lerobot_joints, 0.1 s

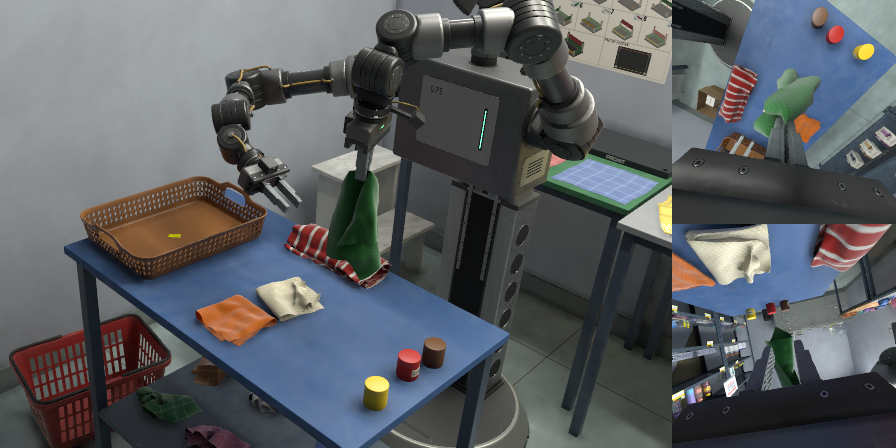R joints 69 54 -72 104 -39 31 60, 519 -152 195, 1 93 -38, -100 0 0, 28. L joints 137 3 -130 79 -55 58 -83, 555 75 361, -7 -12 -99, 95 30 -10, 2. Torso joints 703. Base. Camera 1591 918 947, -67 -58 -47, -68 73 7
{"right_j1.pos": 69.3, "right_j2.pos": 53.9, "right_j3.pos": -72.4, "right_j4.pos": 103.9, "right_j5.pos": -38.7, "right_j6.pos": 31.4, "right_j7.pos": 59.5, "right_grip.pos": 26, "left_j1.pos": 136.7, "left_j2.pos": 3.3, "left_j3.pos": -130.2, "left_j4.pos": 78.8, "left_j5.pos": -54.6, "left_j6.pos": 58.0, "left_j7.pos": -83.3, "left_grip.pos": 2, "t1.pos": 703.2, "forward.pos": 0.0, "left.pos": 0.0, "turn_left.pos": 0.0}

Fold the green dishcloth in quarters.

{"right_j1.pos": 69.3, "right_j2.pos": 53.9, "right_j3.pos": -72.4, "right_j4.pos": 104.0, "right_j5.pos": -38.7, "right_j6.pos": 31.4, "right_j7.pos": 59.6, "right_grip.pos": 26, "left_j1.pos": 137.0, "left_j2.pos": 2.5, "left_j3.pos": -131.4, "left_j4.pos": 78.2, "left_j5.pos": -53.7, "left_j6.pos": 59.1, "left_j7.pos": -86.7, "left_grip.pos": 0, "t1.pos": 703.2, "forward.pos": 0.0, "left.pos": 0.0, "turn_left.pos": 0.0}
